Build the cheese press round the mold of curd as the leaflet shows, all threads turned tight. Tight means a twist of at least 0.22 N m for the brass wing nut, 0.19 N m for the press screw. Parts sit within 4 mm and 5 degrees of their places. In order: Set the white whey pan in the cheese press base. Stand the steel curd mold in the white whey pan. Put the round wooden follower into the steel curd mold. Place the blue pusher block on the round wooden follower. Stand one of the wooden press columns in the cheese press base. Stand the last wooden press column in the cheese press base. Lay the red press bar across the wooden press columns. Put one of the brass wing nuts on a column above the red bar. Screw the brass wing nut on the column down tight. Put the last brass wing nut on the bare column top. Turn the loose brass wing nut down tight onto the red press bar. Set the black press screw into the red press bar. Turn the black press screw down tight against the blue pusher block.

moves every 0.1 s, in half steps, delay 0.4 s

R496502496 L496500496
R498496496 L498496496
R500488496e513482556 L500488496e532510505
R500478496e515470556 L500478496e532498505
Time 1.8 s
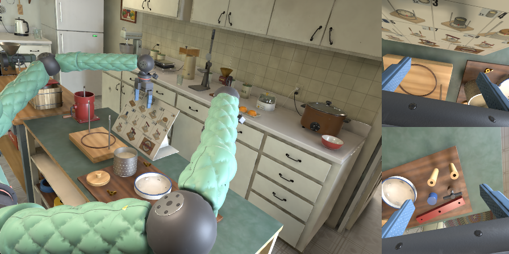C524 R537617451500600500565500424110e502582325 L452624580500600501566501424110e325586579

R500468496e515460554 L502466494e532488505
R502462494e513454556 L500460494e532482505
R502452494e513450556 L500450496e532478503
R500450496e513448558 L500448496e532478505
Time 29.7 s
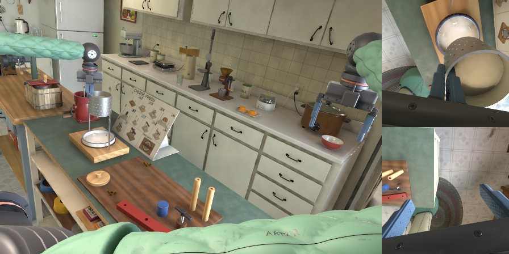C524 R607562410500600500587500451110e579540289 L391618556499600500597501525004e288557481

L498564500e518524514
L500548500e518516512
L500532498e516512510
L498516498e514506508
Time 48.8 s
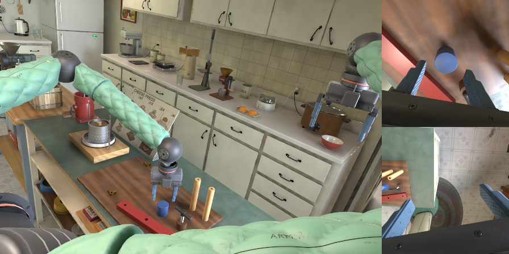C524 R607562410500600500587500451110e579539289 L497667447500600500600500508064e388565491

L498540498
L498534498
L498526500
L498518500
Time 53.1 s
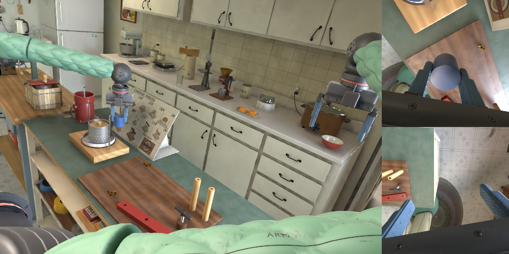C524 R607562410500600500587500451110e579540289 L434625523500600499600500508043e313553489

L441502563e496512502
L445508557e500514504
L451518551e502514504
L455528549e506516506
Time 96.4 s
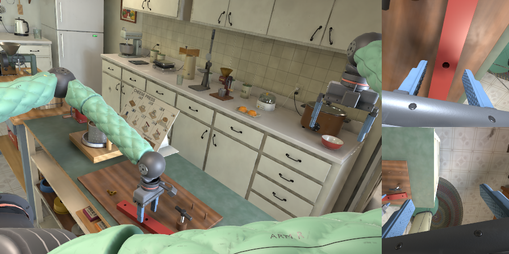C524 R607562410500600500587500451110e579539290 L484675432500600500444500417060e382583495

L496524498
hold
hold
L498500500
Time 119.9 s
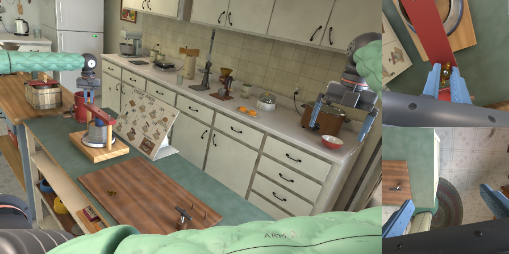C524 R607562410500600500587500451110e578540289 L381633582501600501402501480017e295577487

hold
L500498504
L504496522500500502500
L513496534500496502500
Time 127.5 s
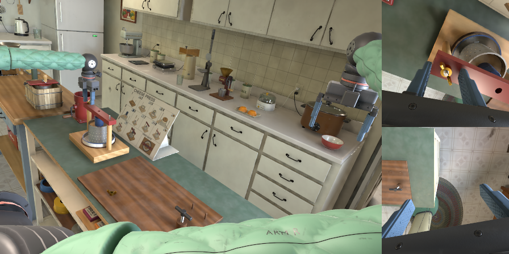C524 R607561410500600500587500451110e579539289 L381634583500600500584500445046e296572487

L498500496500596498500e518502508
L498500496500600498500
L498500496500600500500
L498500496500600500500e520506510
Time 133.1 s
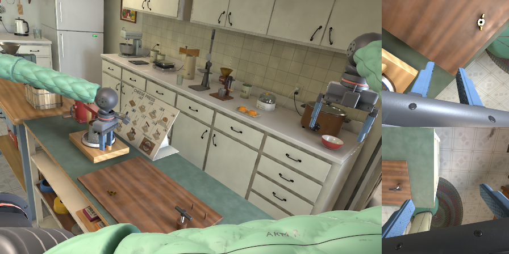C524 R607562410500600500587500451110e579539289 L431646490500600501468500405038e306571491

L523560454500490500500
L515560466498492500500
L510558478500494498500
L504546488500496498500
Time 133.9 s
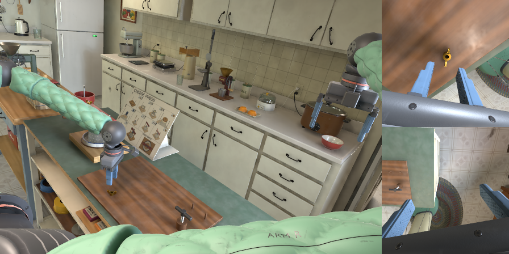C524 R608562410500600500587500451110e579539290 L444669467500600500485500401038e326582497

hold
hold
hold
hold
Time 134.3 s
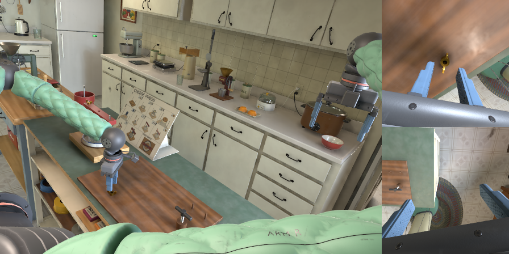C524 R607562410500600500587500451110e579539289 L444674466500600500487500401038e327584497

L496502500
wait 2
L498504500
L498514500
L498524500500498498500
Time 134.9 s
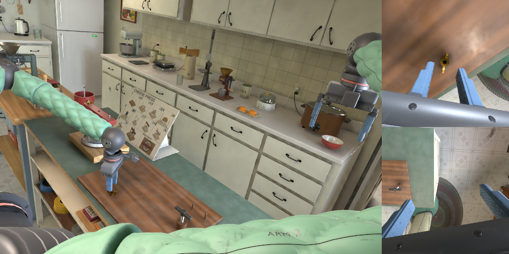C524 R607562410500600500587500451110e579539289 L444674466500600500487500401038e327584497

L496534500
L496540502502498500500
L498534500
L500524500
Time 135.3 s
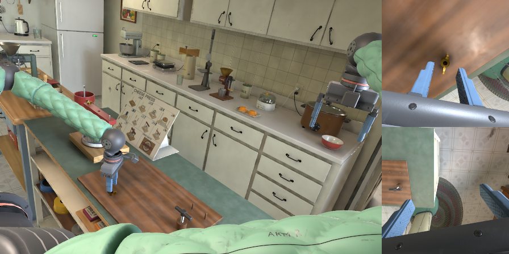C524 R607562410500600500587500451110e579539289 L444676466500600500487500401038e327584497

hold
hold
L496500498
hold
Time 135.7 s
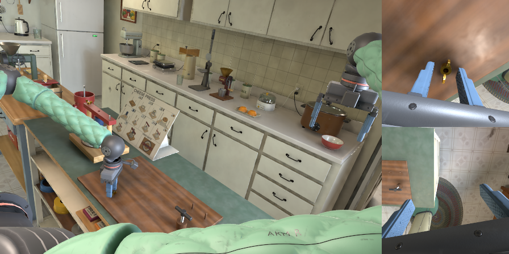C524 R607562410500600500587500451110e579539289 L444683466500600500488500401038e328589498

L498502498500500500462
hold
hold
hold
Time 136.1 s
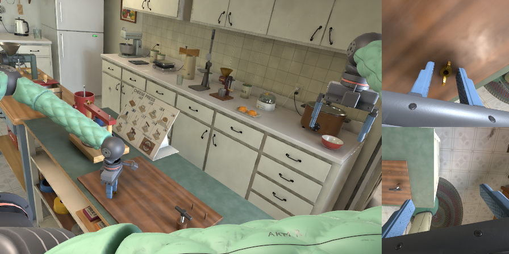C524 R607562410500600500587500451110e579539289 L444684466500600500488500401038e328590498

L496500500
hold
L498498500
Re498492520 L498488498e506486500
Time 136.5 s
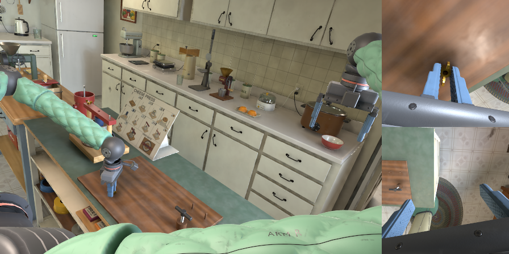C524 R607562410500600500587500451110e579539289 L444684466500600500488500401017e328590498

L496474502e502480500
L494456512e492474498
L490444524e482468498
L483432542e468462495
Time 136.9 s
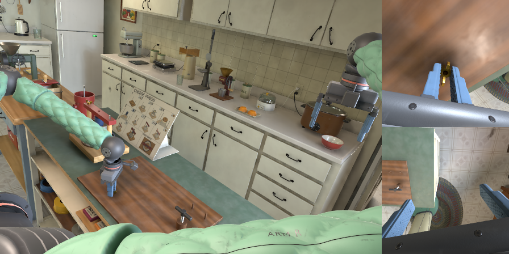C524 R607562410500600500587500451110e579539289 L444684466500600500488500401017e328589498

L477426558500498500500e464458491
L473434569e458468491
Re500494522 L474430577e462470487
L474432581e464466489
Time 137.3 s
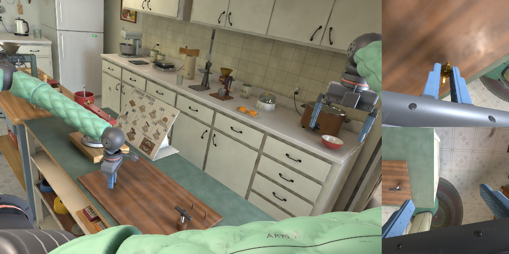C524 R608561410500600500587500451110e578539290 L443673470500600500488500401017e325585497

L470442581500498500500e468476489
L472438581e474478491
L470438583e482480492
L470444583500500500500e484480492
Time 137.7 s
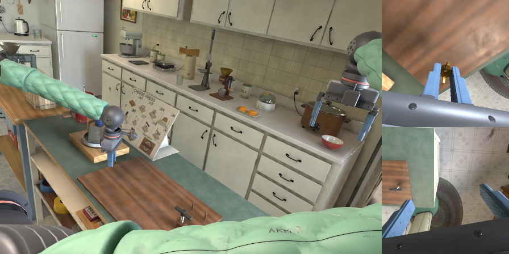C524 R607562410500600500587500451110e579538289 L438658485500600500489500401017e316576495

L470442583
L472440585
L470440583500498500500
L470442585
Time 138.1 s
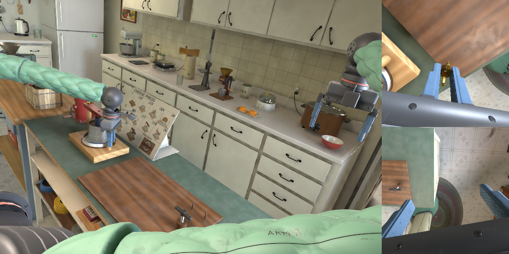C524 R607562410500600500587500451110e579539289 L432645503500600500489500401017e307572492

L468448585e508482500
L472458579e514482502
L473466571
L477484558
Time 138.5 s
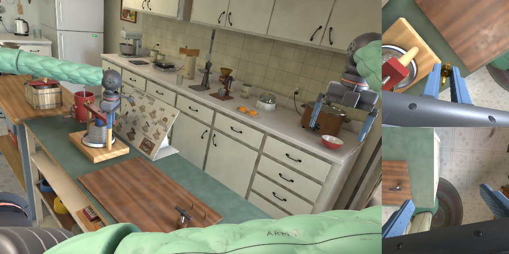C524 R607562410500600500587500451110e579539289 L426632521500600499490499400017e303569490

L481502548
L489516530
L492518512
L496512502
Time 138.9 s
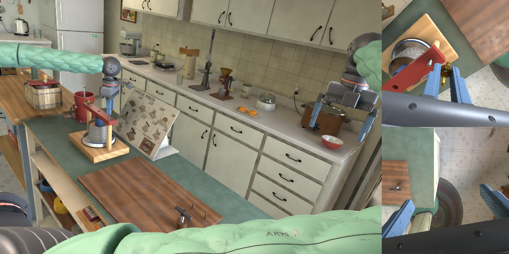C524 R607562410500600500587500451110e579539289 L421623537501600499490499400017e303566489

hold
hold
hold
hold
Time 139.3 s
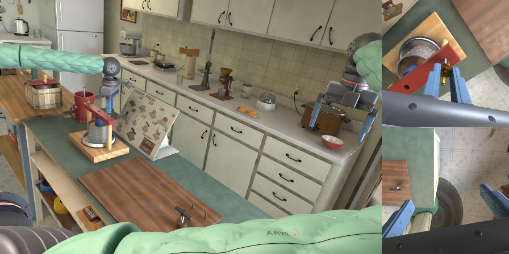C524 R607562410500600500587500451110e579539289 L419626543500600499490499400017e303567490

L498508500
L498512500502498500500
L498514500
L496512498500500500500
L496512498500506500500
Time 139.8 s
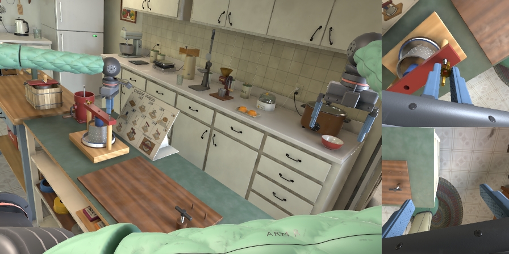C524 R607562410500600500587500451110e579539289 L419626543500600499490500400017e303567490

L496510500500518500500e516500506
L498508500500528500500e516500506
L498506500500534500500e516500506
L498508498500536500500
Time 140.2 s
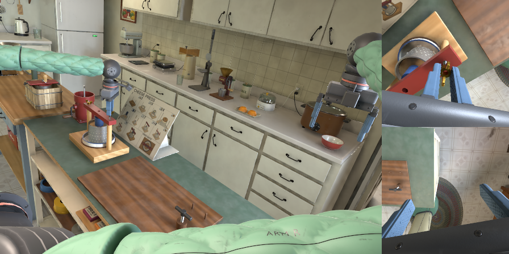C524 R607562410500600500587500451110e579539289 L419629543500600500491500400017e303568490

L496508498500536500500
L496508498500530500500
L496510500500518500500
L498512500
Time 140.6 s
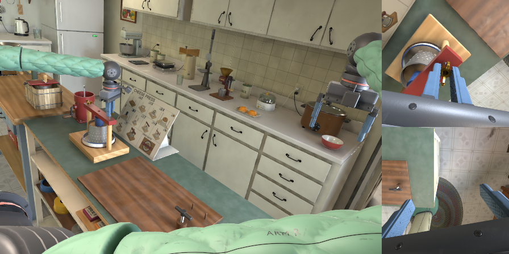C524 R607562410500600500587500451110e579539289 L420630543500600500470500405017e304569490

L498512498
L498510498
hold
hold
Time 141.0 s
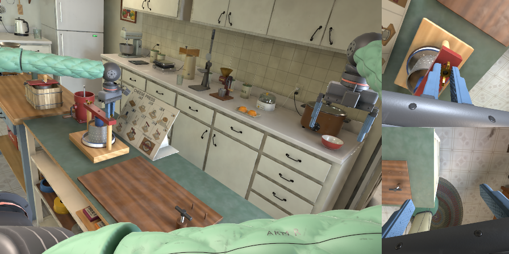C524 R607562410500600500587500451110e579539289 L420632543500600500453500412017e304570490

hold
L496506498500508500500
L496506500500536500500
L496506500500564500500
L496504500500576498500
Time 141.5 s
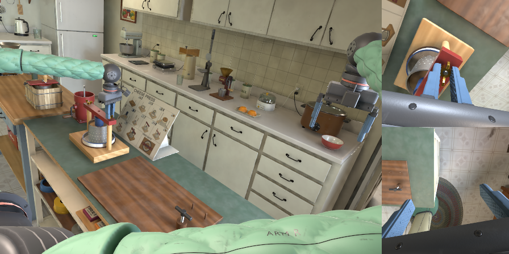C524 R607562410500600500587500451110e579539289 L420633543500600500453500411017e304571490

L496504500500578498500
L496504500500576500500
L496504500502576500500
L498504500502578500500
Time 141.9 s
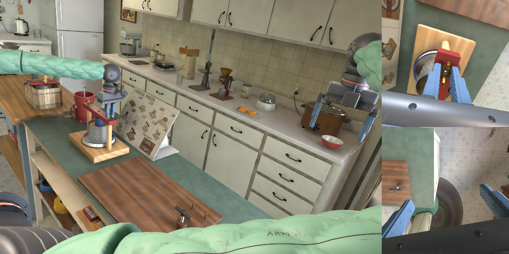C524 R607562410500600500587500451110e579539289 L420633543500600500428500430017e304572491

L498504500500578500500
L498504500500562500500
L496504500500530500500
hold
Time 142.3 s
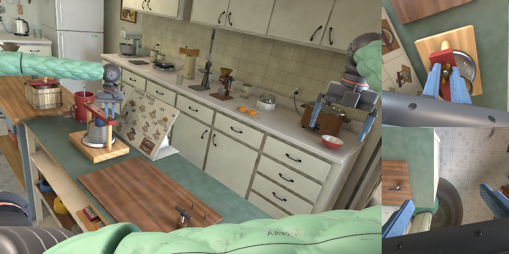C524 R607562410500600500587500451110e579539289 L420633543500600500402500479017e303574491

L496504500500502500500
hold
hold
L496502498
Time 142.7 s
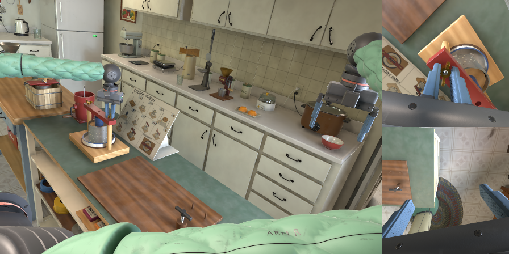C524 R607562410500600500587500451110e579539289 L420633543500600500401500514017e303576491

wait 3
L496502498500500500529
hold
hold
L498500500
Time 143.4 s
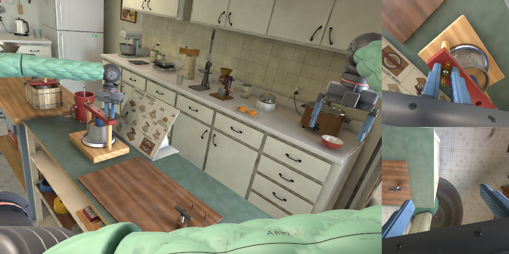C524 R607562410500600500587500451110e579539289 L420633543500600500401500514017e303576491

L502500506
L512496518
L523496528500496498500
L535498527500488498500
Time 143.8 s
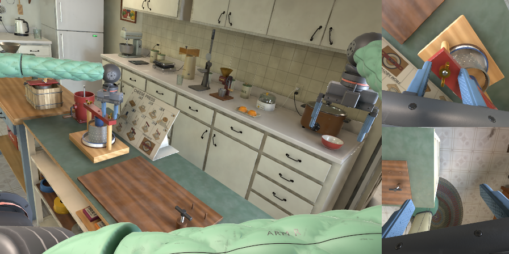C524 R607562410500600500587500451110e579539289 L419633543500600500401500514046e303576491

L540502517500480500500
L540502497502478500500
L534502479502478500500e540490509
L519500468500476500500e524494506
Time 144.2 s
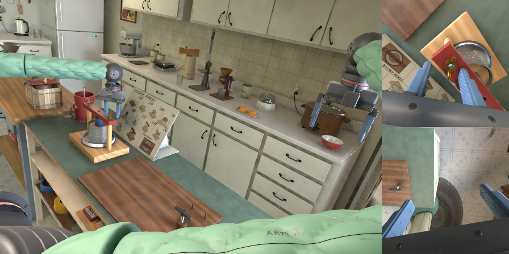C524 R607562410500600500587500451110e579539289 L422632547500600500401500513046e307576492

L503500460500476500500e508498502
L489500458500478498500e492502498
L477502462500478498500e486500496
L462502481500478500500
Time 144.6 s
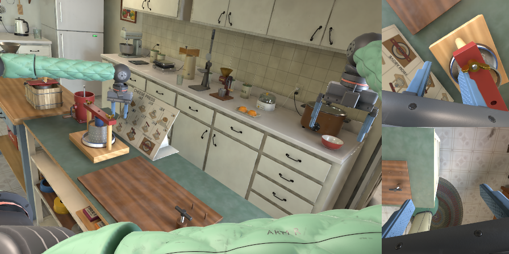C524 R607562410500600500587500451110e579539289 L431633547500600500400500498046e314575494

L452502499500476500500
L454502521498476500500
L463502537498478500500
L473502545500478500500
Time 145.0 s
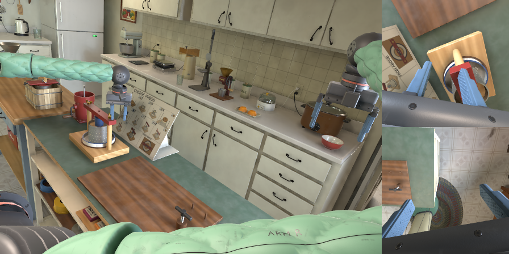C524 R607562410500600500587500451110e579539289 L430633539500600501402501481046e311575493

L483502546500478500500
L503502546500478500500e542496513
L523500538500478500500e556494517
L538500521502478500500e560494517
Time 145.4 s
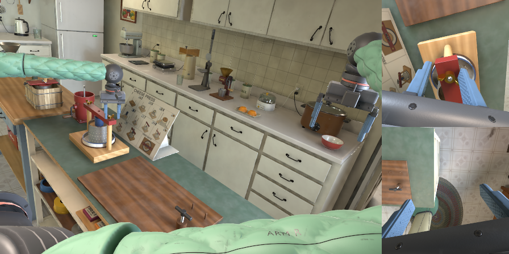C524 R607562410500600500587500451110e579539289 L422633543500600500406500465046e305576491

L538500503502478500500
L534500483502478500500
L521500470500476500500
L511500460500478500500
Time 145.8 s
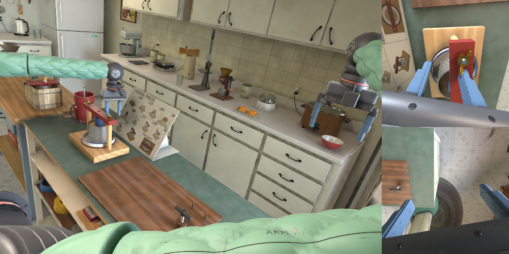C524 R607562410500600500587500451110e579539289 L423633552500600499414500450046e310575493

L499502458500476498500
L479502460500476498500
L459502475500478500500e476496492
L450502495498478500500e478494492
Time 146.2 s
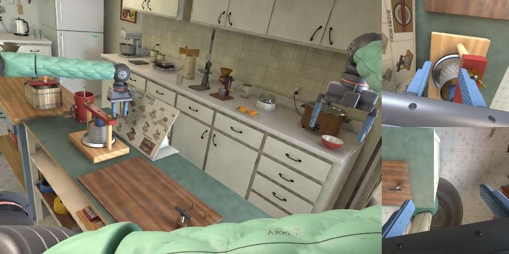C524 R608562410500600500587500451110e579539289 L430633550500600500423500436046e315575494

L448502513498476500500
L450502525500478500500
L461502533500478500500
L477502542500478500500
